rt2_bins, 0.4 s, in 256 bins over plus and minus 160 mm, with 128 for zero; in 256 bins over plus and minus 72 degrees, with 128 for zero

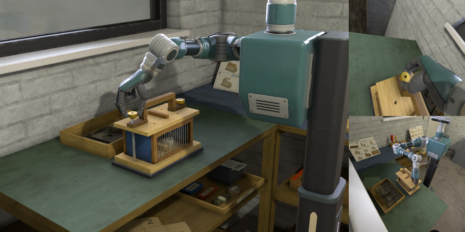R 480 83 1052, -2 1 -100, 79 61 -1, 24, tips 15 27 124, 24 67 126, 6 66 125, -10 43 56, -22 42 51. Base. Camera -316 1100 1486, 50 -80 -33, -85 -53 -1

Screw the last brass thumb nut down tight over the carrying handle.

0 127 128 125 128 128 128 231 128 128 128 128 128 128 128 128 128 128 128 128 128 128 128 128 128 128
